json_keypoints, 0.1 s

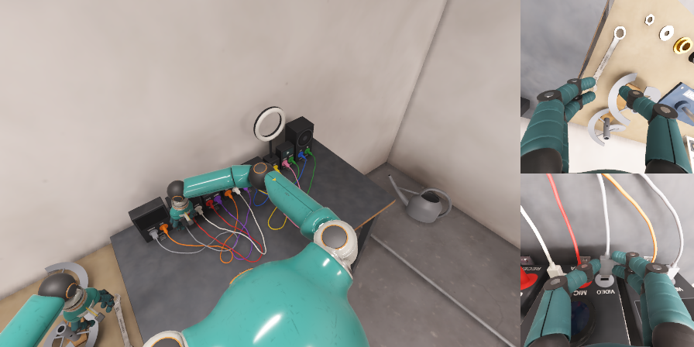R 588 52 62, 17 9 -98, -12 99 7, 14, tips 0 -17 145, 12 14 146, -12 14 146. L 374 398 143, 11 5 -99, -43 90 0, 33, tips 0 26 145, 12 -25 146, -12 -25 146. Base. Camera -142 102 994, 60 -35 -72, -56 -83 -6
{"right": {"points": [566.7, 41.3, 179.8, 589.5, 35.6, 60.9, 585.6, 69.3, 63.4], "thumb": [0.0, -17.1, 144.7], "index": [11.5, 14.3, 146.0], "middle": [-11.5, 13.8, 146.5]}, "left": {"points": [361.2, 392.1, 262.2, 362.7, 422.4, 143.1, 385.4, 374.4, 143.0], "thumb": [0.0, 25.5, 144.9], "index": [11.5, -24.5, 146.5], "middle": [-11.5, -24.8, 146.3]}, "base": [0.0, 0.0, 0.000]}

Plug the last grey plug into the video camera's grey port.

{"right": {"points": [573.4, 41.1, 172.7, 595.8, 42.4, 54.4, 593.4, 62.4, 55.9], "thumb": [0.0, 4.6, 135.1], "index": [11.5, -1.8, 138.9], "middle": [-11.5, -5.2, 138.4]}, "left": {"points": [361.2, 392.0, 261.9, 362.8, 422.2, 142.8, 385.3, 374.4, 142.7], "thumb": [0.0, 24.9, 144.9], "index": [11.5, -24.4, 146.4], "middle": [-11.5, -24.3, 146.2]}, "base": [0.1, -0.1, 0.000]}
